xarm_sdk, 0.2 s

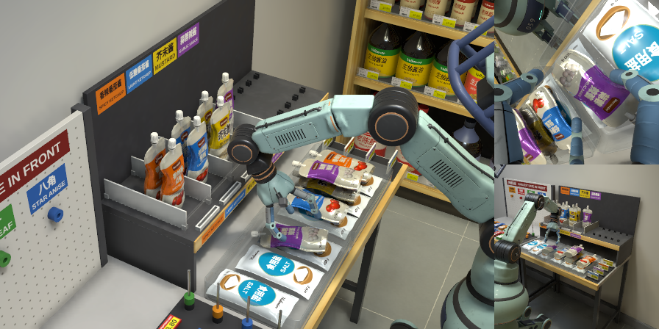R 435 91 109, -53 -17 -83, 82 17 -55, 100, tips 0 -58 147, 50 29 147, -50 29 147. Base. Camera 9 1290 1214, 34 -72 -60, -89 -46 4
arm.set_servo_cartesian([434.6, 91.4, 109.2, -146.6, 2.7, 103.5])
arm.set_gripper_position(596)
arm.move_thumb(0.0, -58.1, 146.6)
arm.move_index(50.1, 29.1, 146.6)
arm.move_middle(-49.7, 28.9, 146.6)
base.move(0.0, 0.0, 0.0)

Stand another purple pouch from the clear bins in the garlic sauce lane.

arm.set_servo_cartesian([434.6, 91.7, 109.4, -146.7, 2.7, 103.5])
arm.set_gripper_position(599)
arm.move_thumb(0.0, -58.3, 146.6)
arm.move_index(49.7, 28.8, 146.5)
arm.move_middle(-49.7, 28.9, 146.5)
base.move(0.0, -0.1, 0.0)
